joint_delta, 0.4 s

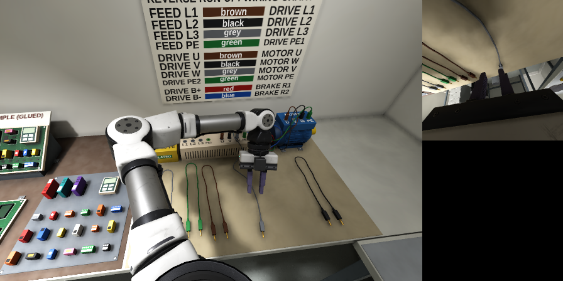R joints -28 95 98 106 56 94 113, 566 -182 80, -54 8 -84, -16 -99 0, 26. Torso joints 664. Base. Head -6 43. Camera 252 -8 608, 72 -7 -69, -10 -100 0

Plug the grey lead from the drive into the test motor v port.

R533452541482447503481500
